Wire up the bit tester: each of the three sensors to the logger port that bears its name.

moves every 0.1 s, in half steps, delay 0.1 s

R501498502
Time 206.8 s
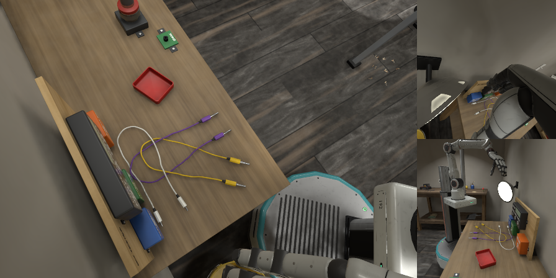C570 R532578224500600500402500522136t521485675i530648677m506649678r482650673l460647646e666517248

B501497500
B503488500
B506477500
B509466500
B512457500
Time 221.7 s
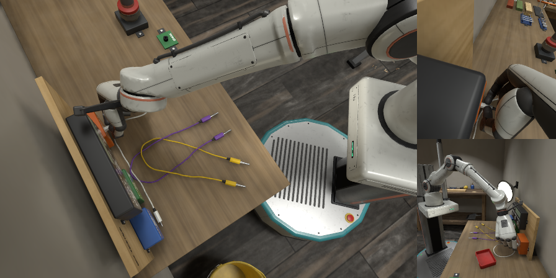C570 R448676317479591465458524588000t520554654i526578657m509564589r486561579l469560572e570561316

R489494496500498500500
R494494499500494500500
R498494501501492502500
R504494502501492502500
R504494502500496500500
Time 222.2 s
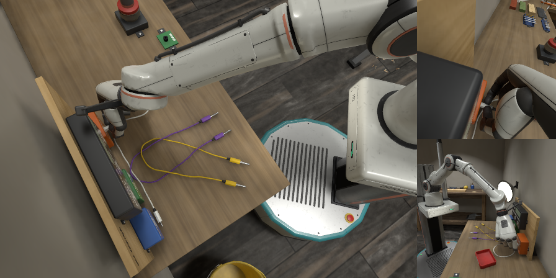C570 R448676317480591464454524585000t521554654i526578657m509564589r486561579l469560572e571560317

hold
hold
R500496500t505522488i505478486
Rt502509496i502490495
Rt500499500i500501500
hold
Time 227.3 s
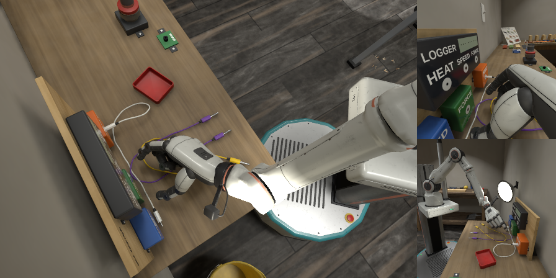C570 R479671283435573481453481586060t521511677i521622678m509562605r486557594l470556585e588545291

R466516481
R471516485
R478516487
R484516489
R494514495
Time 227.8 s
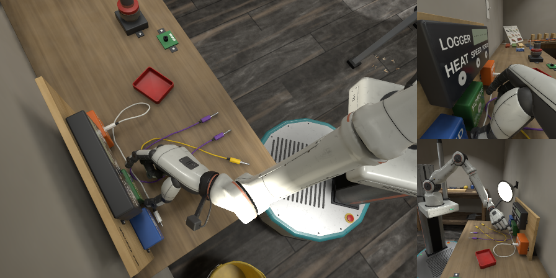C570 R471676278435573480453481586061t521510677i521622678m509562605r486557594l470556585e583552288

R499514498
R500510500
R500508500t501500500
R501504502
R505502504
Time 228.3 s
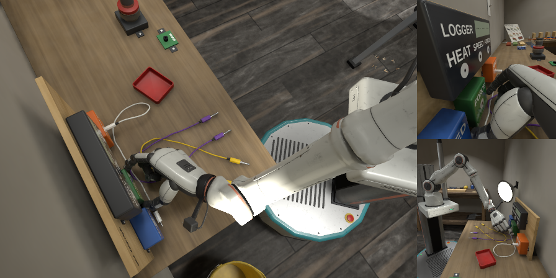C570 R470678278435573480452481586060t521511677i521622678m509562605r486557594l470556585e582554288

R510502507
R516500508
R522498509t498500500
R527498509t497500500
R532498509t496500500
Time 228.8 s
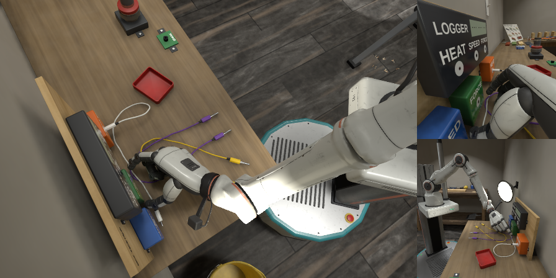C570 R473679279435573480453481586060t523511677i521622678m509562605r486557594l470556585e583552288

R536500508
R538500511
R540500513t496498500
R542500516
R539500518
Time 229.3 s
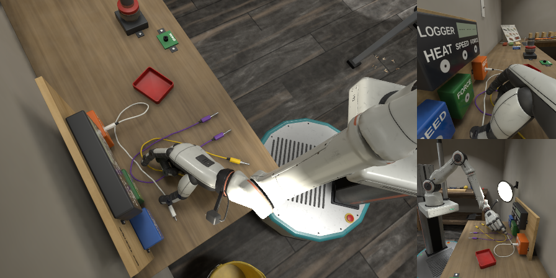C570 R482679282435573480453481586059t523512677i521622678m509562605r486557594l470556585e585549289

R539500521t495498499
R539500521
R537500519
R536500521
R529502518
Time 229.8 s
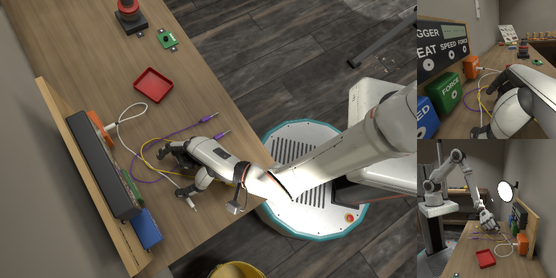C570 R493678287435573480453481586060t521511676i521622678m509562605r486557594l470556585e588545290

R522500516
R513496510
R505490504
R500476500t498499500
R496460498t501500501
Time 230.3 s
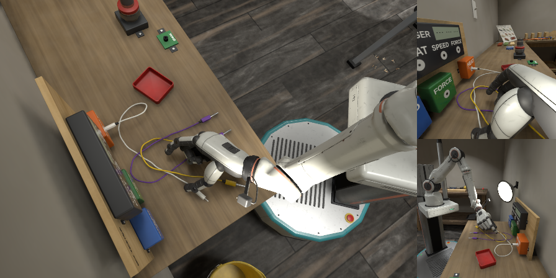C570 R497677289435573480453481586061t518510676i521622678m509562605r486557594l470556585e590542292

R497448500t503501501
R500448500
R501466502
hold
hold
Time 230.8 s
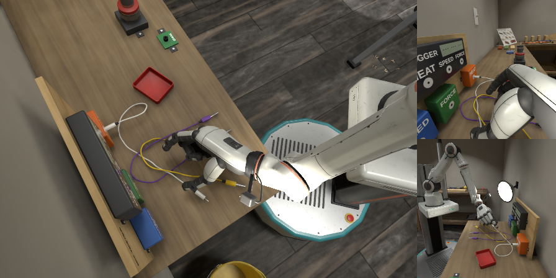C570 R496667289435573480453481586060t521511677i521622678m509562605r486557594l470556585e597536295

hold
hold
R506488501501492502500t500504500i500495500
R507480502504482505500t501509500i500489497
R509480506505472506500t500510496i500488493
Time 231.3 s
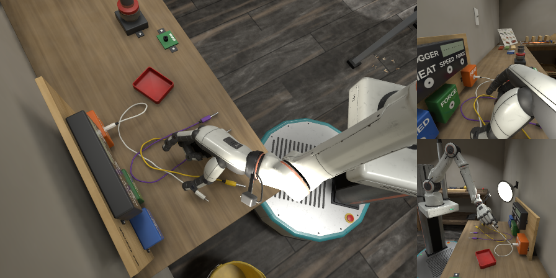C570 R496666289435573479451480585059t521512677i521621678m509562605r486557594l470556585e597536295

R512488506505466506500t500510492i501488485
R516494505505464506500t500509485i502489482
R518496504504462505500t501507485i502490487
R518498504500462503500t501503492i502490494
R518500504497462502500t501506492i501491499
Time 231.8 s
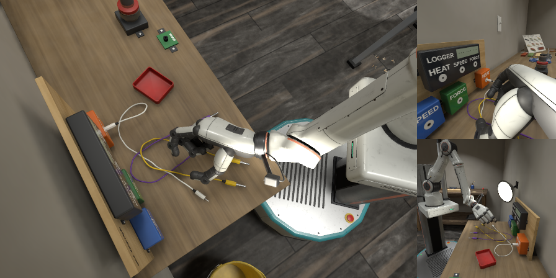C570 R500663289441571462427473562030t522529660i524598657m509562605r486557594l470556585e597532307

R521502504496462501500t502511495i501494500
R522504503494462499500t501511496i500496500
R521504504493462500500t501508499
R519506506493462500500t501503500
R518506504494462499500
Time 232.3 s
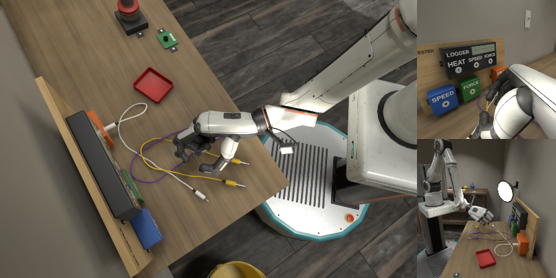C570 R506664288458569441409474534013t524541655i525590657m509562605r486557594l470556585e594534320

R518506504496462498500t500499500
R517506502497462500500t500501498i501496498m500500499r500500499l500500499
R516506501497462500500t500501500i500500499m499500500r500500499l501500500
R514506502500462500500t500502500i500501500r500501500l501500500
R513504500503462500500m500500501r500500501
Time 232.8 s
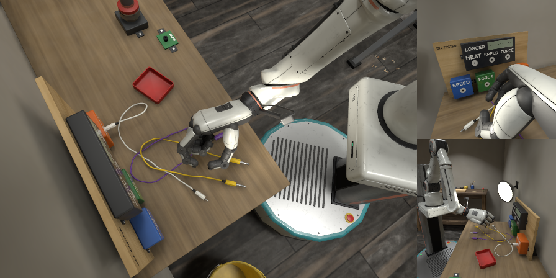C570 R511667288483568428403476501012t525542654i525589656m509562605r486557593l470556584e589539331

R512504499506462501500
R512504499508462501500
R512504499508462501500
R509504498511464502500
R509504496511464502500
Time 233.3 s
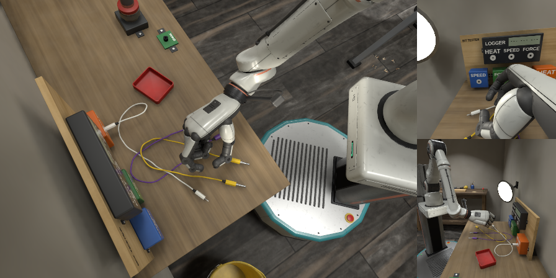C570 R516669287508572431410476465011t525543655i525590656m509562605r486557594l470556585e586543334

R509502496514464502500
R509502496514466502500
R510502493514468502500
R510504493517468502500
R510504493518466501500
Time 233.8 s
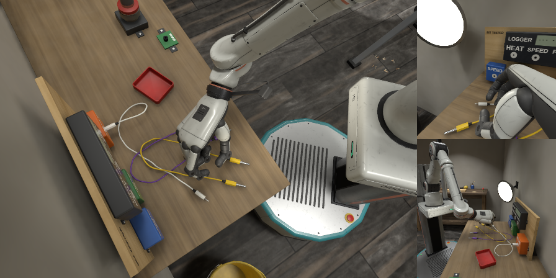C570 R519671286527581447427481435011t525543655i525590656m509562605r486557594l470556585e583545332

R511506492518466501500
R510508490518468501500
R512510489518468501500
R513512490518470501500
R516516491514476499500
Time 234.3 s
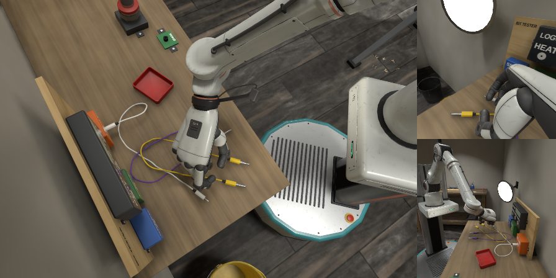C570 R522674285538588470449493414011t525543655i525590656m509562605r486557594l470556585e581546327

R516518491508484497500
R512512493503492498500
hold
hold
R501498502
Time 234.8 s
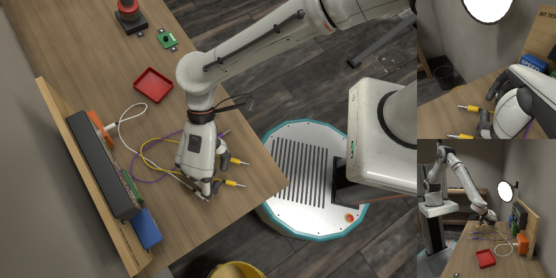C570 R525677284542589482460500408011t525544655i525590656m509562605r486557594l470556585e579548323

R503500500
R516510495
R529522488
R532530486
R529532488501498502500
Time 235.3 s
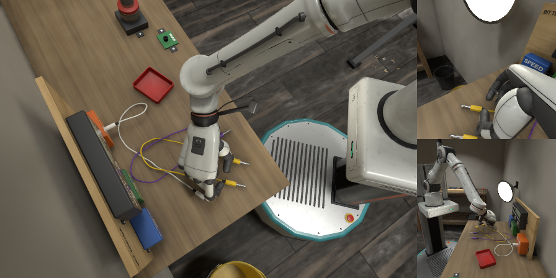C570 R529681282542589482460500408011t525544655i525590656m509562605r486557594l470556585e579549322

R520530493
R510522497
R506512501
hold
hold
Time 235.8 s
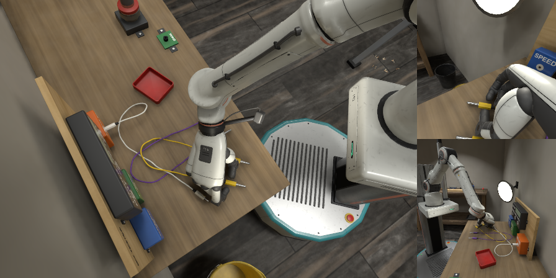C570 R532687281542589483461500408011t525544654i525590656m509562605r486557594l470556585e578550322

Rt500502501i500498501
Rt499504501i500496501
hold
Rt499503500i500495500
Rt499503500i500495500
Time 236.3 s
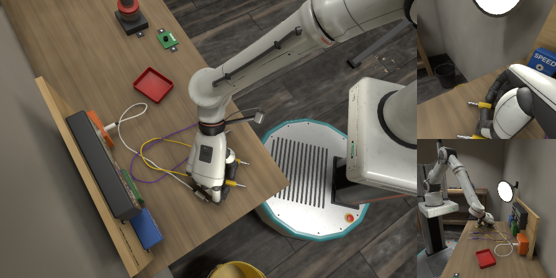C570 R532687281542589483461500408006t525547655i525587657m509562605r486557594l470556585e578550322

Ri500495500
Rt499503500i500495500
Rt499503500i500495500
Rt499503500i500500501
Rt499500499i500499499m500500499r500500499l500500499
